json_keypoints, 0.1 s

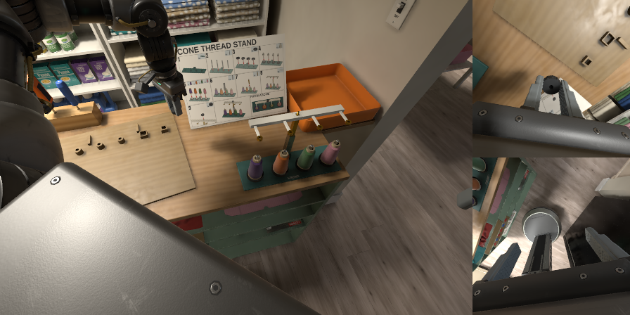R 362 -222 1269, 0 0 -100, 0 -100 0, 110. L 489 471 1042, 0 0 -100, 28 96 0, 27. Base. Head 29 54. Camera 114 36 1524, 51 29 -81, 49 -87 0
{"right": {"points": [361.5, -221.9, 1389.1, 361.6, -156.8, 1269.1, 361.6, -286.8, 1269.0]}, "left": {"points": [489.1, 471.6, 1161.6, 495.5, 493.9, 1041.6, 482.1, 448.7, 1041.7]}, "base": [0.0, 0.0, 0.000], "head": [0.511, 0.947]}

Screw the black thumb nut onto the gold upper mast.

{"right": {"points": [361.6, -221.7, 1389.1, 361.8, -156.6, 1269.2, 361.9, -286.6, 1269.0]}, "left": {"points": [518.0, 404.1, 1181.4, 520.2, 413.5, 1061.4, 515.2, 394.1, 1061.5]}, "base": [0.1, 0.0, 0.000]}
